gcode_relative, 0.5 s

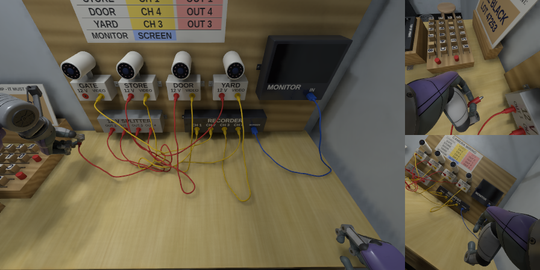R 284 -299 82, 57 5 -82, 82 7 57, 12, tips 17 28 107, 17 67 108, 6 43 74, -10 40 66. L 578 402 110, 48 -49 -73, 5 -82 58, 1, tips 19 -34 106, 19 -56 108, 6 -45 63, -10 -43 56. Base. Head 0 43. Camera 178 0 515, 74 0 -68, 0 -100 0

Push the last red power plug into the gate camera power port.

T2 G91 G1 X1.9 Y-37.1 Z0.4 A0.0 B0.0 C0.0 S0.0
M100 (base) -1.4 37.0 0.0
